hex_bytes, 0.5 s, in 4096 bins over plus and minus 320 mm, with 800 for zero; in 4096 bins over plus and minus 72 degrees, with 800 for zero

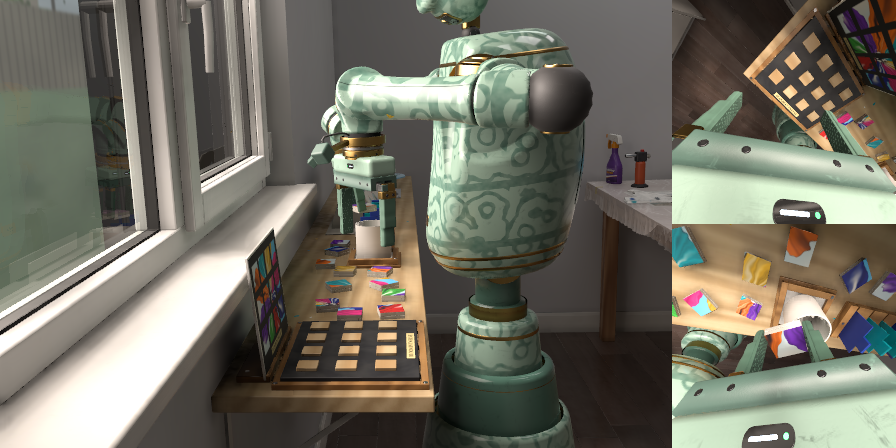R 39 315 1796, 16 99 7, -37 -1 93, 50. L 37 240 1116, 0 100 0, -50 0 87, 110. Base. Camera 480, -1 20 98, 100 4 0

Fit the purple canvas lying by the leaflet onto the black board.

9B26037B18E27FDCF1A27800800800800800800000800800800
